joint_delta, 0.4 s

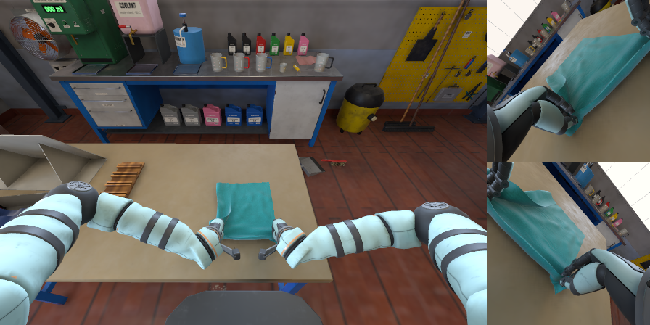R joints 50 43 -94 119 37 -95 133, 340 -111 868, 0 0 -100, 100 1 0, 0, tips 14 38 103, 18 47 105, 3 42 103. L joints 60 36 -102 116 41 -96 143, 342 82 868, 1 0 -100, -100 1 -1, 0, tips 14 -37 102, 17 -49 105, 3 -44 103. Torso joints 371. Base. Head 0 45. Camera 85 0 1503, 69 0 -72, 0 -100 0

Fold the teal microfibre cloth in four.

R496498499501498495502500t504531480i497475486m502494496 L497499500501500496502500t504471482i499523488m502508495 B500500500
